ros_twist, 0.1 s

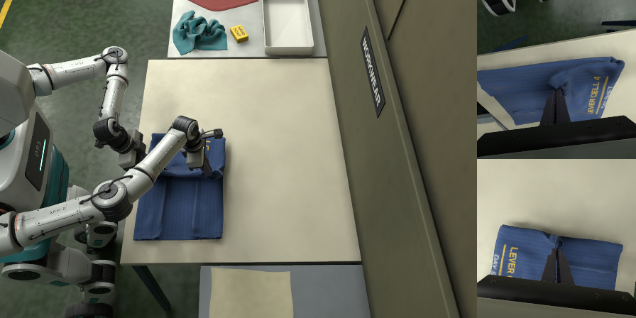R 589 58 78, 19 -2 -98, -10 -99 0, 5. L 412 82 78, 40 -4 -91, 10 99 0, 2. Base. Camera 619 -653 1310, 5 52 -85, 99 -10 0

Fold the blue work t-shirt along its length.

right_twist: {linear: {x: -0.002, y: -0.014, z: 0.000}, angular: {x: 0.00, y: 0.00, z: 0.00}}
right_gripper: {position: 0.003}
left_twist: {linear: {x: -0.001, y: -0.016, z: 0.000}, angular: {x: 0.00, y: 0.00, z: 0.00}}
left_gripper: {position: 0.003}
cmd_vel: {linear: {x: 0.000, y: 0.000}, angular: {z: 0.00}}
